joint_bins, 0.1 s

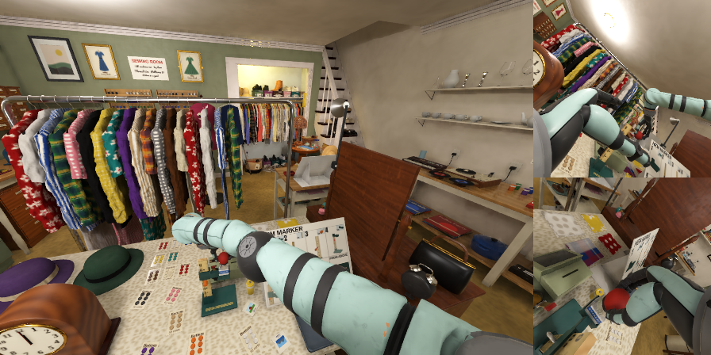R joints 88 2 -109 21 128 -111 164, 583 -105 242, 2 4 -100, -3 -100 -4, 30, tips 12 18 105, 20 61 106, 5 61 105. L joints -11 42 -26 104 -1 43 92, 347 182 266, 21 -96 17, -92 -25 -30, 81, tips 13 10 103, 18 -89 104, 3 -89 105. Torso joints 374. Base. Camera 88 -38 780, 82 -40 -41, -43 -90 1

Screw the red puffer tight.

128 128 128 128 128 128 128 95 126 114 131 129 136 130 128 135 130 128 128 128 128 128 128 128 255 128 128 128 128 128 128 128 128 128 128 128 128 128
